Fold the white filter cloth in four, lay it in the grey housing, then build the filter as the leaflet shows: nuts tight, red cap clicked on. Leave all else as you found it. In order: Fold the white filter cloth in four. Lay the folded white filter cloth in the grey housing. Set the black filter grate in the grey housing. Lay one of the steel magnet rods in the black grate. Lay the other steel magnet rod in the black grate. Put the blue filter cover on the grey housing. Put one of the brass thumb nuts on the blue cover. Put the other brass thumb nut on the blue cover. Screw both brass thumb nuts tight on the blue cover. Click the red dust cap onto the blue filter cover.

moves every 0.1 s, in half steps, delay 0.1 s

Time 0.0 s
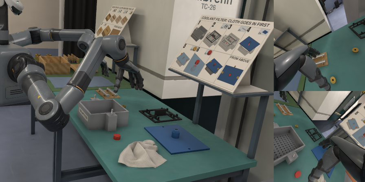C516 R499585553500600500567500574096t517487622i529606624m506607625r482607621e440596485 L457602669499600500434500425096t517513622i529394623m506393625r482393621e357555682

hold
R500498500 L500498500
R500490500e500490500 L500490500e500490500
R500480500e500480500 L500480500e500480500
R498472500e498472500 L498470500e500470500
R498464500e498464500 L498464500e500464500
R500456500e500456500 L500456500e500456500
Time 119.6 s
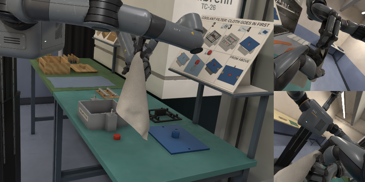C516 R509544521462591518418458538000t514543623i524549625m506552625r487547621e481506454 L501561524437537432427500568024t517473623i525433625m506433624r486433621e469510640

hold
hold
hold
hold
hold
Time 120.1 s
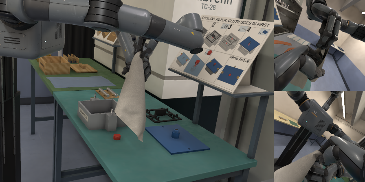C516 R509544521462591518418458538000t514543623i524549625m506552625r487547621e481506454 L501561524437537432427500568024t517473623i525433625m506433624r486433621e469510640

hold
hold
hold
hold
hold
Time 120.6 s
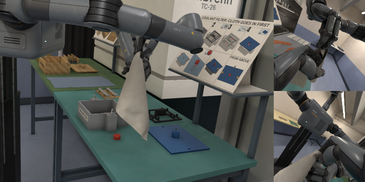C516 R509544521462591518418458538000t514543623i524549625m506552625r487547621e481506454 L501561524437537432427500568024t517473623i525433625m506433624r486433621e469510640

hold
hold
hold
hold
hold
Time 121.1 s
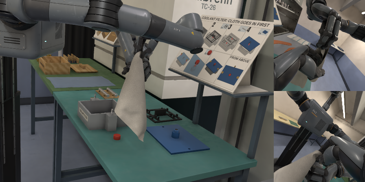C516 R509544521462591518418458538000t514543623i524549625m506552625r487547621e481506454 L501561524437537432427500568024t517473623i525433625m506433624r486433621e469510640

hold
hold
hold
hold
L492512501
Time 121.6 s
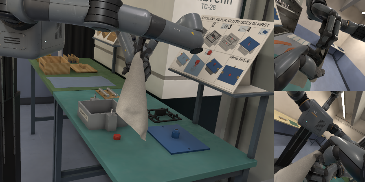C516 R509544521462591518418458538000t514543623i524549625m506552625r487547621e481506454 L501561524437537432427500568024t517473623i525433625m506433624r486433621e469510640

L486526503
L488536503
L494538502
L500540504
L502542504
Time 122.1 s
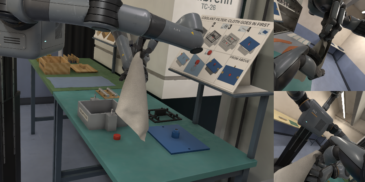C516 R509544521462591518418458538000t514543623i524549625m506552625r487547621e481506454 L499571525437537432427500568024t517473623i525433625m506433624r486433621e469515640

L504544504
L504542504
L504540504
L504538504
L502522502
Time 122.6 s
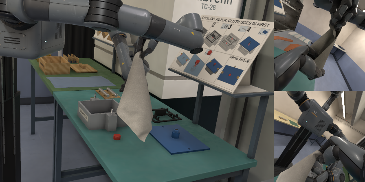C516 R509544521462591518418458538000t514543623i524549625m506552625r487547621e481506454 L500582526437537432427500568024t517473623i525433625m506433624r486433621e470522638

hold
hold
hold
hold
hold
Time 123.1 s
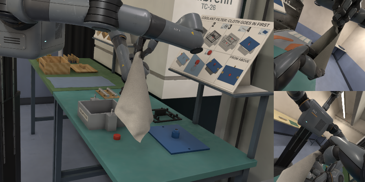C516 R509544521462591518418458538000t514543623i524549625m506552625r487547621e481506454 L500583526437537432427500568024t517473623i525433625m506433624r486433621e470522637

hold
hold
hold
hold
hold
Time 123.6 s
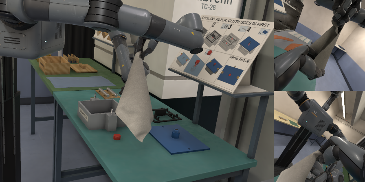C516 R509544521462591518418458538000t514543623i524549625m506552625r487547621e481506454 L500583526437537432427500568024t517473623i525433625m506433624r486433621e470522637

hold
hold
hold
hold
hold
hold
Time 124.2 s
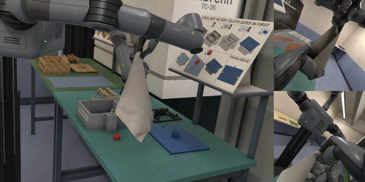C516 R509544521462591518418458538000t514543623i524549625m506552625r487547621e481506454 L500583526437537432427500568024t517473623i525433625m506433624r486433621e470522637

hold
hold
hold
hold
hold
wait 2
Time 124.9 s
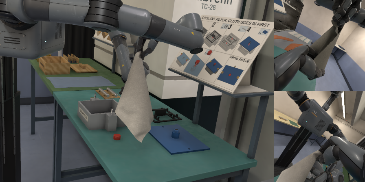C516 R509544521462591518418458538000t514543623i524549625m506552625r487547621e481506454 L500583526437537432427500568024t517473623i525433625m506433624r486433621e470522637

hold
hold
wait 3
L517502511t500496500i499505500m500505500r500505500
L530504522
L523502516t500496500i499506500m500505500r500505500
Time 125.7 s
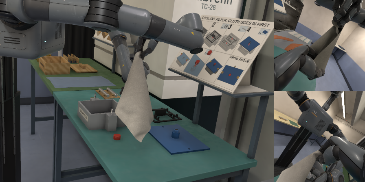C516 R509544521462591518418458538000t514543623i524549625m506552625r487547621e481506454 L503583528437537432427500568019t517472623i525435625m506436624r486435621e471522637

Lt500496500i499506500m500505500r500505500
L500500500t500496500i499506500m500505500r500505500
Lt500496500i499506500m500505500r500505500
Lt500496500i499506500m500505500r500505500
Lt500496500i499506500m500505500r500505500
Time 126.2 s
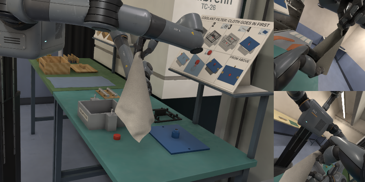C516 R509544521462591518418458538000t514543623i524549625m506552625r487547621e481506454 L505583529437537432427500568005t517466623i524444625m506444625r487443621e471522637

Lt500496500i499507499m500505500r500505500
Lt500496500i499506498m500505500r500505500
Lt500495500m500505500r500506500
Lt500494500m500504500
Lt501492498i500504499m500502499
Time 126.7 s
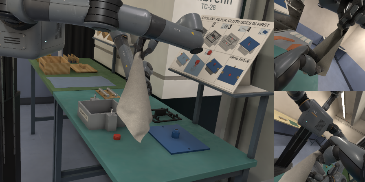C516 R509544521462591518418458538000t514543623i524549625m506552625r487547621e481506454 L505583529437537432427500568000t516463624i524449625m506450625r487450621e471522637

Lt503478491i499513495m500507496
Lt505466484i498520491m500511494
Lt506463481i498522489m500513493
hold
hold
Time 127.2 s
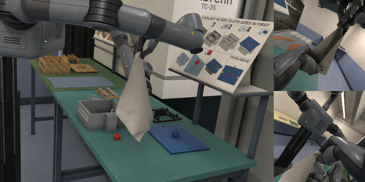C516 R509544521462591518418458538000t514543623i524549625m506552625r487547621e481506454 L505583529437537432427500568000t516460624i524450625m506451625r487452621e471522637

hold
hold
hold
hold
hold
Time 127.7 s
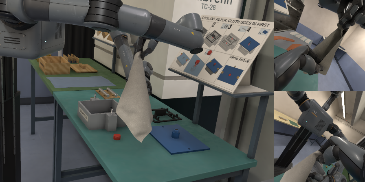C516 R509544521462591518418458538000t514543623i524549625m506552625r487547621e481506454 L505583529437537432427500568000t516460624i524450625m506452625r487452621e471522637

hold
hold
hold
hold
hold
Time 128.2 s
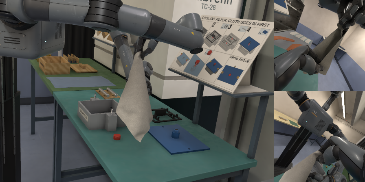C516 R509544521462591518418458538000t514543623i524549625m506552625r487547621e481506454 L505583529437537432427500568000t516460624i524450625m506452625r487452621e471522637

hold
hold
hold
hold
hold
R508504495500510500500 L500496504506492496500
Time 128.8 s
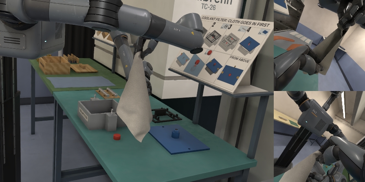C516 R509544521462591518418458538000t514543623i524549625m506552625r487547621e481506454 L505583529437537432427500568000t516460624i524450625m506452625r487452621e471522637

R515508491500520500500 L501492508509486491500
R519510486500528500500 L499488512513482487500
R521510486500534498500 L497486512515478485500m500511494
R525512484500536498500 L497486512517476485500
R525512484500536500500 L499488514517476485500
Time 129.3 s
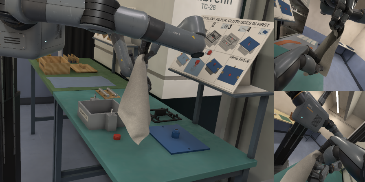C516 R514546518467591526429458557000t514543623i524550625m506552626r487547621e478508446 L505581531452551428417501556000t516460624i524450625m506452625r487452621e462518644

R525512486500536500500 L499486514517476485500
R525514486500536498500 L499486514517474487500
R525512486500536498500 L499488512517476487500
R525512486500536500500 L499488512517476485500
R525514486500536500500 L503486512517476485500
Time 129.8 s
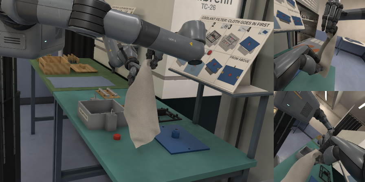C516 R521550515478591535451459577000t514542623i524550625m506552626r487547621e473509436 L506578535476568430407506537000t516460624i524450625m506453624r487452621e451520650

R525516486500538498500 L505486512519476484500
R527514488500538498500 L505488510519476486500
R527514488500536500500 L507488509519476486500
R527514488500536500500 L509486509521476488500
R529516490500536498500 L511486509523474488500
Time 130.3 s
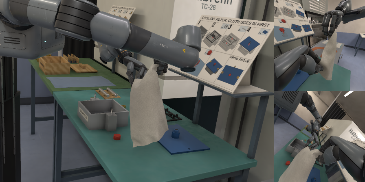C516 R528553512489591539477459588000t514542623i524550625m506552626r487547621e468511429 L508576538499579439403513519000t516460624i524450625m506453624r487452621e447522651

R529518490498536498500 L513486507523474488500e519530484
R529518492498536500500 L514486505523476488500e504578476
R529516492500536500500 L517486507525476490500e493614462
R527518492500534498500 L517490511527474492500e508596455
R528518494498534498500 L519488509527474492500
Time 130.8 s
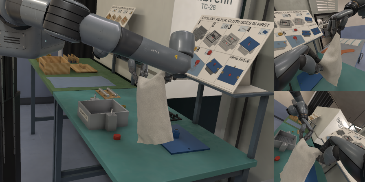C516 R538558509504592539511460591000t514542623i524550625m506552626r487547621e462512423 L513571542521590462403522498000t516460624i524450625m506453624r487452621e450541644

R530518494498534500500 L522488504527476492500
R532518493498534500500 L524488502528476494500
R532518495500534498500 L524488504528476494500
R530516496500532498500 L522488504526476494500
R528518496498532500500 L520488504526476494500
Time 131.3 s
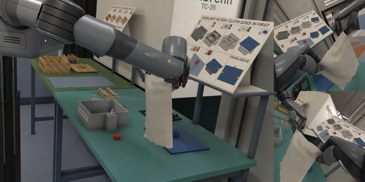C516 R546563507515592536536462585000t514542623i524550625m506552626r487547621e461512422 L519569544532594489406530484000t516460624i524450625m506454624r487452621e461547633

R522514496498526500500 L518492503522480494500
R516508499500518498500 L514494501516486495500
R510504499500510498500 L506496502
L502498502504498500500
hold
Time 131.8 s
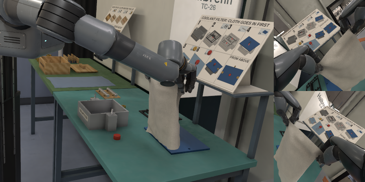C516 R551566506521593531552462576000t514542623i524550625m506552626r487547621e461511422 L523566546537593509411538476000t516460624i524450625m506454624r487452621e469549623

R498500500
R500500498500502500500
hold
hold
L498500500
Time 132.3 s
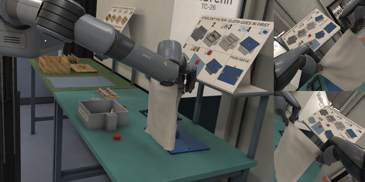C516 R551566506522593531553462576000t514542623i524550625m506552626r487547621e461511422 L524566546537593510411538476000t516460624i524450625m506454624r487452621e469549623

hold
hold
hold
hold
hold
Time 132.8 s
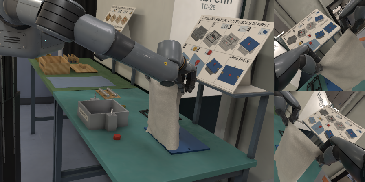C516 R551566506522593531553462576000t514542623i524550625m506552626r487547621e461511422 L523566546537593510411538476000t516460624i524450625m506454624r487452621e469549623

hold
hold
hold
hold
hold
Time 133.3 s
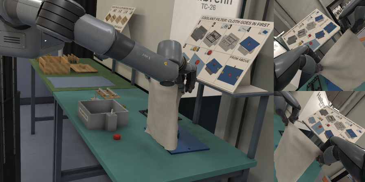C516 R551566506522593531553462576000t514542623i524550625m506552626r487547621e461511422 L523566546537593510411538476000t516460624i524450625m506454624r487452621e469549623

hold
hold
hold
hold
hold
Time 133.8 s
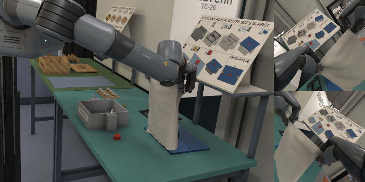C516 R551566506522593531553462576000t514542623i524550625m506552626r487547621e461511422 L523566546537593510411538476000t516460624i524450625m506454624r487452621e469549623

hold
hold
hold
hold
hold
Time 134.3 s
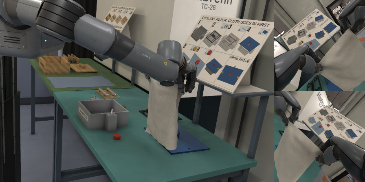C516 R551566506522593531553462576000t514542623i524550625m506552626r487547621e461511422 L523566546537593510411538476000t516460624i524450625m506454624r487452621e469549623

hold
hold
hold
hold
hold
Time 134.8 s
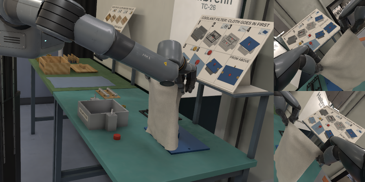C516 R551566506522593531553462576000t514542623i524550625m506552626r487547621e461511422 L523566546537593510411538476000t516460624i524450625m506454624r487452621e469549623

hold
R502500498500508500500 L496500504
R504500494500516500500 L495500508
R503498492500518500500 L493500509
R505498492500518500500 L493500509
R505500494500518500500 L495500508
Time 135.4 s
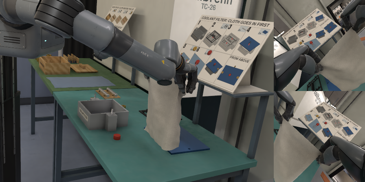C516 R552566505525593529561462570000t514542623i524550625m506552626r487547621e460508421 L522566547537593510411538476000t516460624i524450625m506454624r487452621e468549624

R505500494498516500500 L497498508
R504500494498512500500 L496500506e501492508
R500500500500500500500 L500500500e500500500
R498500502500494500500
hold
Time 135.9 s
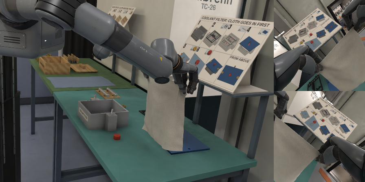C516 R553566504527593526566463565000t514542623i524550625m506552626r487547621e461504421 L522566548537593510411538476000t516460624i524450625m506454624r487452621e468548625

R500498498500498500500
hold
hold
R500500500
hold
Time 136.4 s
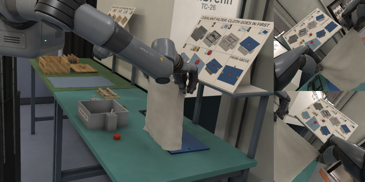C516 R553566504526593526565463566000t514542623i524550625m506552626r487547621e460504421 L522566548537593510411538476000t516460624i524450625m506454624r487452621e468549625

hold
hold
hold
hold
hold
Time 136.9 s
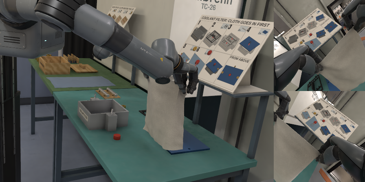C516 R553566504526593526565463566000t514542623i524550625m506552626r487547621e460504421 L522566548537593510411538476000t516460624i524450625m506454624r487452621e468549625

hold
hold
hold
hold
hold
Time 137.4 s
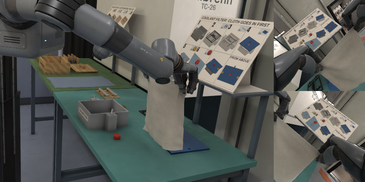C516 R553566504526593526565463566000t514542623i524550625m506552626r487547621e461504421 L522566548537593510411538476000t516460624i524450625m506454624r487452621e468549625

hold
hold
hold
hold
hold
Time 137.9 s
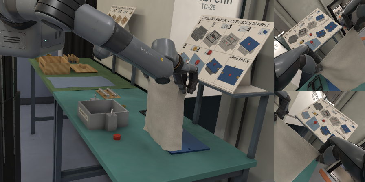C516 R553566504526593526565463566000t514542623i524550625m506552626r487547621e461504421 L522566548537593510411538476000t516460624i524450625m506454624r487452621e468549625

hold
hold
hold
hold
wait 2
R500500500502508498500
